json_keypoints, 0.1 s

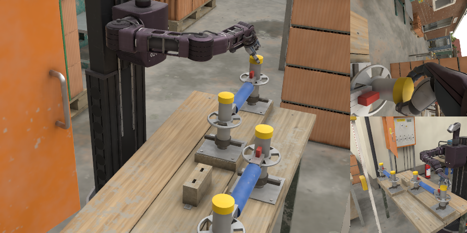R 386 320 974, 39 37 -84, -68 73 1, 49, tips 12 9 104, 20 71 105, 5 71 105, -9 36 47, -19 35 43. Base. Camera 1259 -1416 1744, -52 70 -48, 80 60 1
{"arm": {"points": [339.7, 276.0, 1075.6, 409.9, 294.9, 974.0, 363.0, 345.6, 974.5], "thumb": [11.8, 8.9, 104.3], "index": [19.6, 70.6, 105.3], "middle": [5.1, 70.5, 105.1], "ring": [-9.0, 36.1, 46.7], "little": [-18.7, 34.9, 42.5]}, "base": [0.0, 0.0, 0.000]}

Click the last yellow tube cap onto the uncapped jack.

{"arm": {"points": [339.7, 276.6, 1071.4, 404.8, 300.8, 969.9, 368.1, 340.5, 970.2], "thumb": [15.8, 41.9, 96.3], "index": [18.6, 51.6, 102.3], "middle": [5.1, 55.8, 102.1], "ring": [-9.2, 36.4, 46.6], "little": [-18.6, 34.9, 43.3]}, "base": [0.1, 0.0, 0.000]}
